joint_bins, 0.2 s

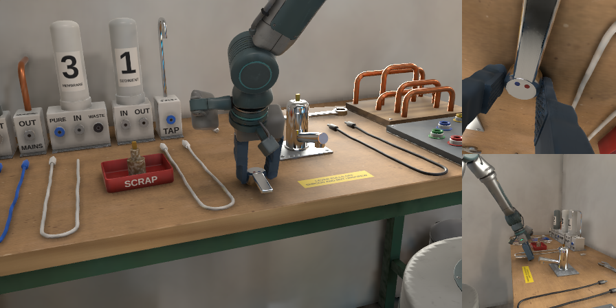R joints -51 15 127 -39 31 85, 383 313 19, 39 -2 -92, 3 100 -1, 39. Torso joints 69. Camera -399 479 360, 92 -16 -35, -19 -98 -3

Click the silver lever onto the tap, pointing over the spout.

129 124 126 133 132 121 82 128
